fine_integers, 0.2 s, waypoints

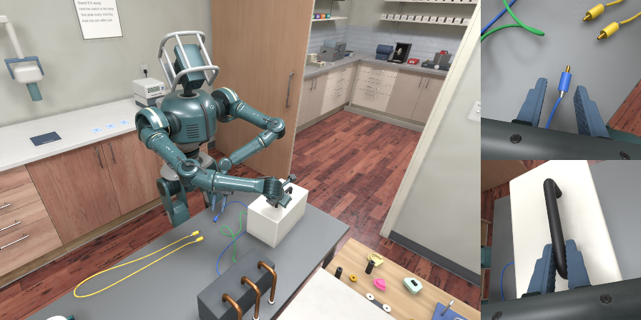R 562 33 186, -23 64 -73, 97 9 -23, 14. L 323 -95 58, 29 -48 -83, -86 -51 0, 34. Base. Camera 1022 -708 899, -58 62 -53, 72 69 2
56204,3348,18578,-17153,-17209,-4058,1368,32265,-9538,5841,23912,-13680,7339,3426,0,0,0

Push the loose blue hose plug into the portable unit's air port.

56487,3341,16978,-17422,-17172,-3762,0,31831,-9952,5241,23198,-14216,7458,3426,-8,-3,0
